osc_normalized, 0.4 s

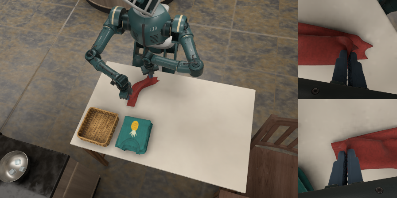R 500 -30 64, 1 1 -100, -100 -5 -1, 4. L 299 74 62, 1 0 -100, -60 80 0, 4. Base. Camera 1118 411 1407, -42 -20 -88, -28 96 -8

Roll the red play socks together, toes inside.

[0.010, 0.064, -0.168, -0.003, 0.005, 0.014, 0.93, -0.004, 0.062, -0.173, 0.000, 0.001, 0.013, 0.93, 0.000, 0.000, 0.000]
